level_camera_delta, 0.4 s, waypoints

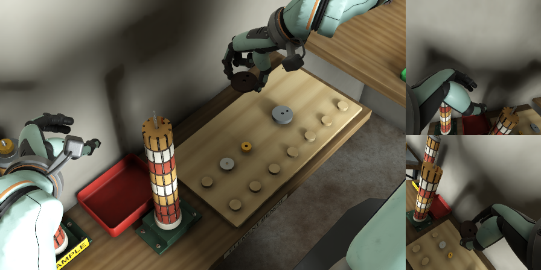R 59 656 628, -6 99 -9, -85 0 53, 24, tips 13 14 104, 12 65 106, 6 38 53. L -175 568 448, 51 58 64, 78 1 -63, 40, tips 13 -13 104, 18 -65 105, 4 -66 105. Base. Camera 949, -1 79 62, 100 2 0

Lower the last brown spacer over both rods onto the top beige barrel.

R399426422500533500485t501517497i502482496m500500500 L500500499500500500501t500501499i500500500m500500500 B500500500
